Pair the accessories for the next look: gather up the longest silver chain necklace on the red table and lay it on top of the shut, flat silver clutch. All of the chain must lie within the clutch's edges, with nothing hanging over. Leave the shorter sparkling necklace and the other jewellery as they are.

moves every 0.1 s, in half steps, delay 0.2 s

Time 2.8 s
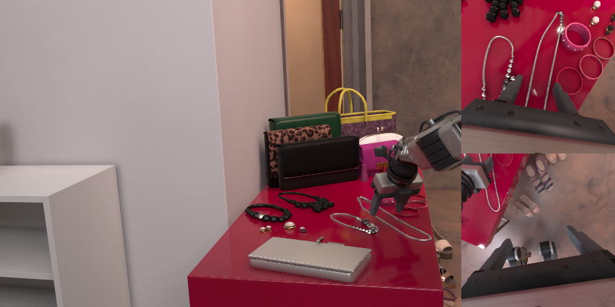C511 R656565567500600500588500547110e727520566 L595618599488582556598500521059e596556499

L504508505
L504508505
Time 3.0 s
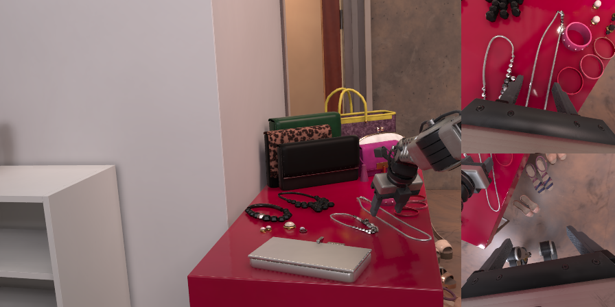C511 R656565567500600500588500547110e727520566 L595619599488582556598500521059e596556499

L504508505
L504506505
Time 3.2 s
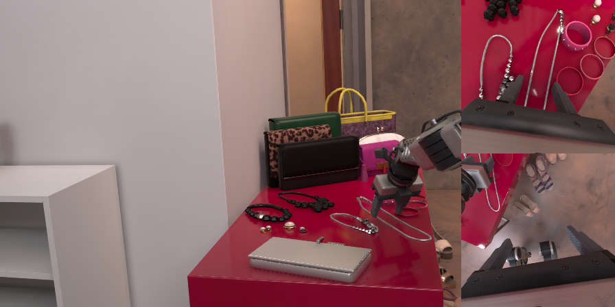C511 R656565567500600500588500547110e727520566 L596620600488582556598500521059e597556499

L503508503
L501510502
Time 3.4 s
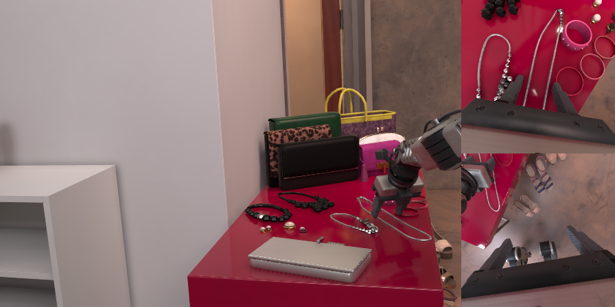C511 R656565567500600500588500547110e727520566 L596621600488582556598500521059e599556500

L501512502
L500512500
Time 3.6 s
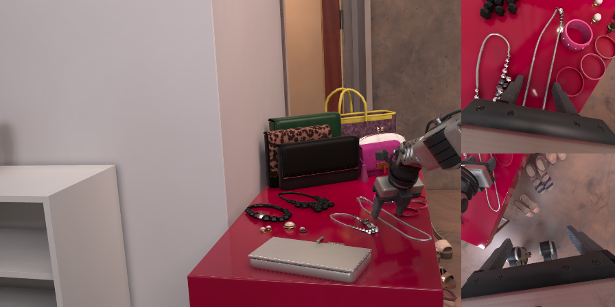C511 R656565567500600500588500547110e727520566 L596622601488582556598500521059e601556501

L500512500
L500500500
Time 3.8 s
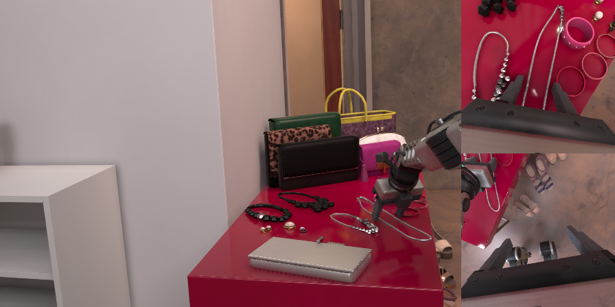C511 R656565567500600500588500547110e727520566 L597622601488582556598500521059e602556501

hold
hold
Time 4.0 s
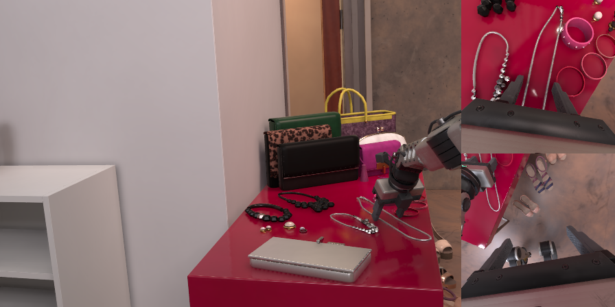C511 R656565567500600500588500547110e727520566 L597622601488582557598500521059e602556501

hold
hold
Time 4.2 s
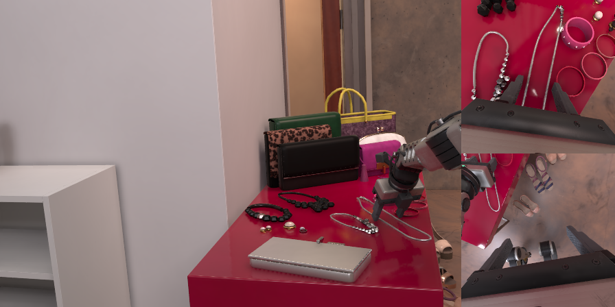C511 R656565567500600500588500547110e727520566 L597622601488582556598500521059e601556501

hold
L499500498500500500460
L499500498500500500460
L499502498500500500460
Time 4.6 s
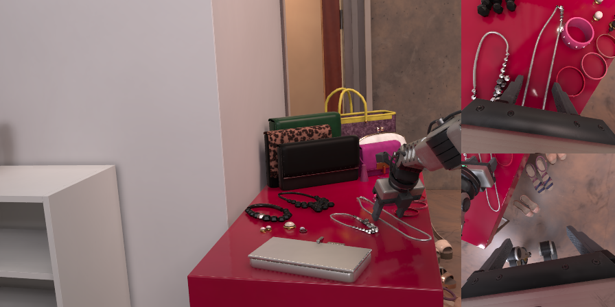C511 R656565567500600500588500547110e727520566 L597622601488582556598500521051e601556501

L500502500500500500490
L500500500500500500495
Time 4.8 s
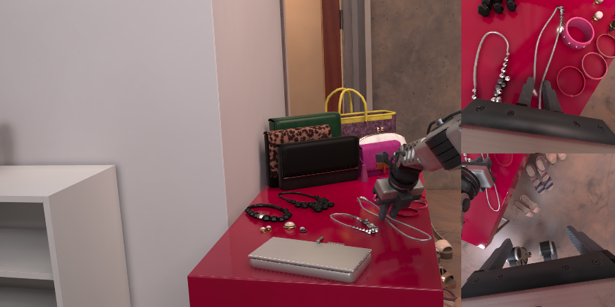C511 R656565567500600500588500547110e727520566 L596622601488582556598500521011e601556501

L500500500500500500495
hold
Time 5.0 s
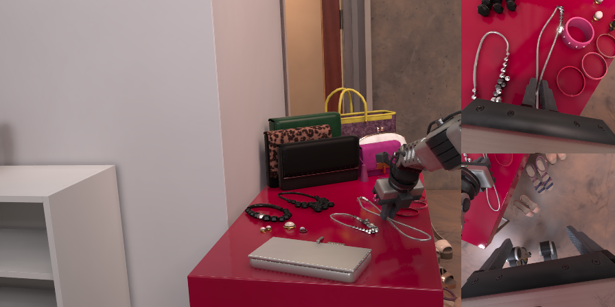C511 R656565567500600500588500547110e727520566 L597622601488582556598500521006e601556501

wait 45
L500486500
L500470500
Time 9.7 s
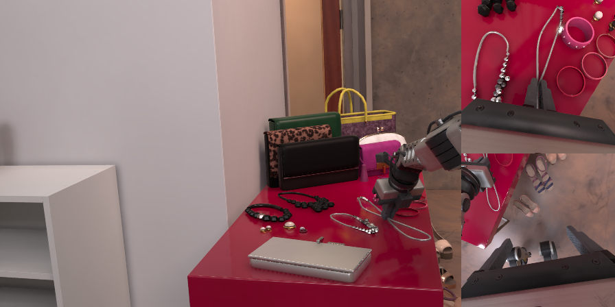C511 R656565567500600500588500547110e727520566 L596622601488582556598500521006e601556501

L498452501
L500440500
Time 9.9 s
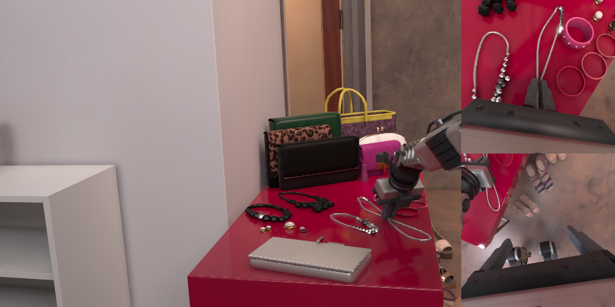C511 R656565567500600500588500547110e727520566 L596621601488582556598500521006e599556500

L500422500499498498490
L498408501
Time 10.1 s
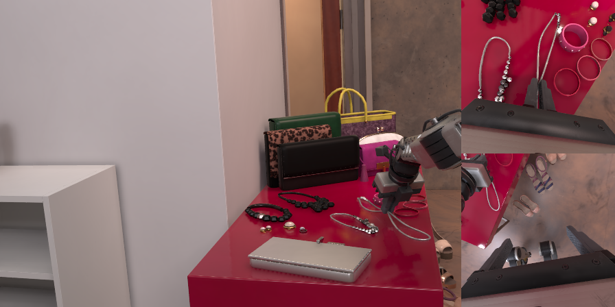C511 R656565567500600500588500547110e727520566 L596615601488582556598500521006e596554499

L498398501500496497500
L500394500502494496500e470458502
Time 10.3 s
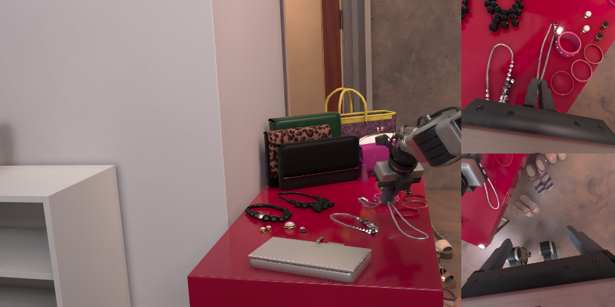C511 R656565567500600500588500547110e727520566 L596606601488582556598500522005e592551499

L499392498502490493500e474454504
L496392495499486490500e480452504
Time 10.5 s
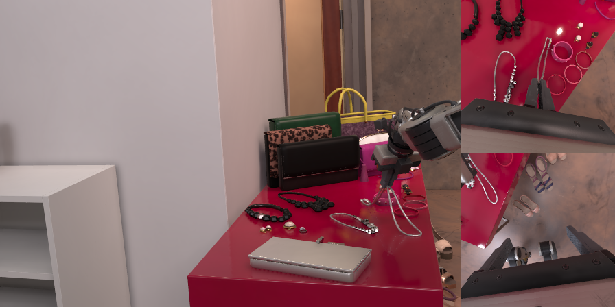C511 R656565567500600500588500547110e727520566 L596595601488582556597499523005e589547499

L491394487500484487500
L486398475500482487500
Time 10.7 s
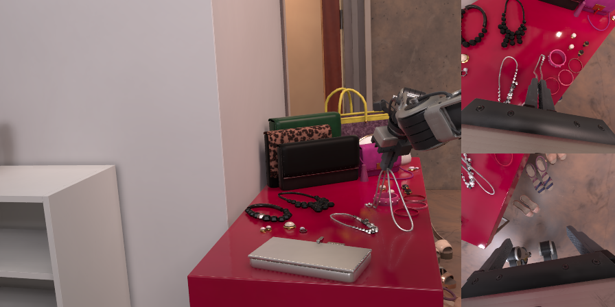C511 R656565567500600500588500547110e727520566 L596584600488582556596496527005e586542499

L476408457494478487500
L469422439490476485500
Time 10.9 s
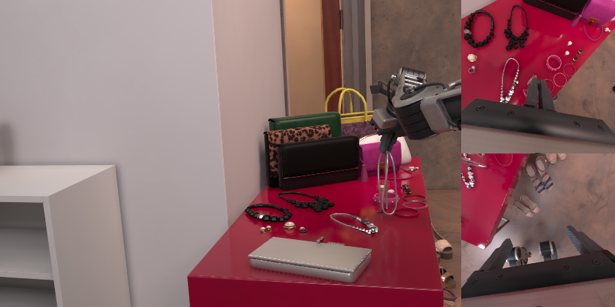C511 R656565567500600500588500547110e727520566 L595572598488582555594492533005e583538499

L459444422487474485500
L453464408486472486500
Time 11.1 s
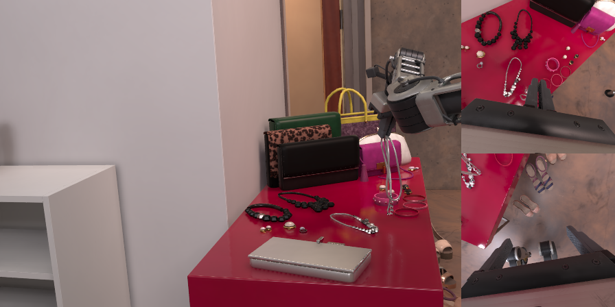C511 R656565567500600500588500547110e727520566 L593565595488584553591489539005e582536498

L450484401484472485500
L448496399483472486500e449504443
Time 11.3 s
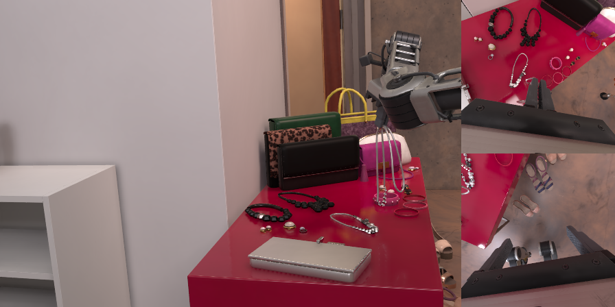C511 R656565567500600500588500547110e727520566 L588557584487587548585485550005e574535492

L447504398482470489500e452504441
L449504397482470489500e458506441
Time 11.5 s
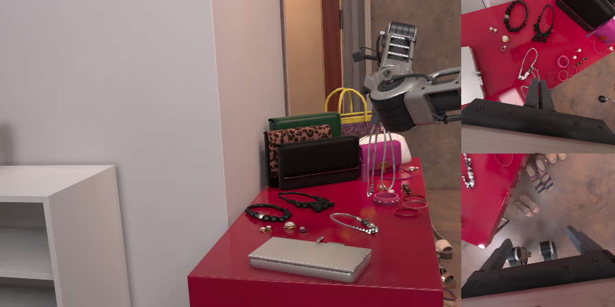C511 R656565567500600500588500547110e727520566 L584556577488589543580484557005e572535489

L449508397481472490500e460504437
L450508398482474491500e456484430
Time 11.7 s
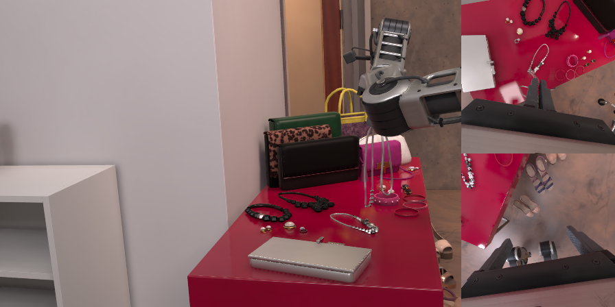C511 R656565567500600500588500547110e727520566 L579556566487592537573484566005e566535483

L450508398482478494500e455466423
L451506400482480494500e460460419
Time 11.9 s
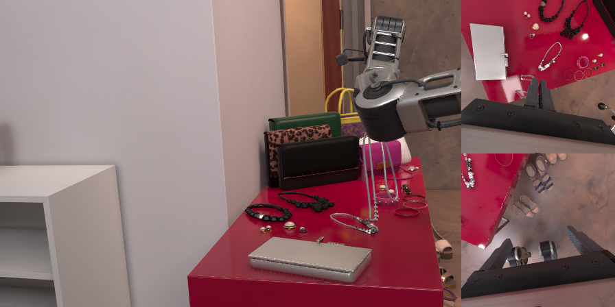C511 R656565567500600500588500547110e727520566 L572556552487595528564486576005e560535472

L456506406482484494500e470468428
L461506417483488496500e478476434
